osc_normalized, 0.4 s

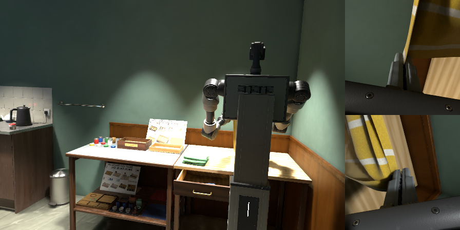R 705 -116 1185, 66 13 -74, 75 -3 66, 2. L 701 117 1179, 93 -16 -34, -34 5 -94, 2. Base. Camera -1502 104 1423, 96 25 -12, 26 -97 3

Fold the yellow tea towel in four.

[-0.001, -0.001, -0.003, -0.471, -0.072, 0.528, 0.94, -0.002, 0.018, -0.002, 0.000, 0.000, 0.000, 1.00, 0.000, 0.000, 0.000]
